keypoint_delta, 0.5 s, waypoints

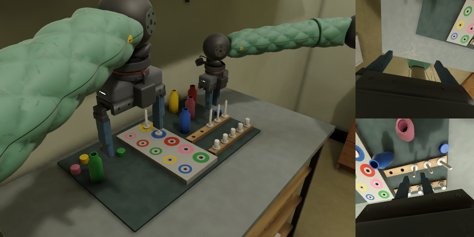R 128 496 931, 0 100 0, 68 0 73, 30. L -77 308 453, 0 100 0, 67 0 74, 110. Base. Camera 610, 1 51 86, 100 -1 0

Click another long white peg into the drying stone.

R499574498500501501500501501 L499500499501500501501501501 B500500500
